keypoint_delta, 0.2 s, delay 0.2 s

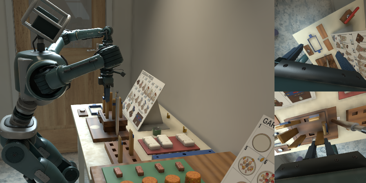R -147 460 1585, -1 100 0, 28 0 -96, 27. L -185 352 2031, 0 100 0, 92 0 -39, 110. Base. Camera 658, 1 26 97, 100 -3 0

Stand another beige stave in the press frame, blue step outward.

R500515500502501492498501508 B500500500
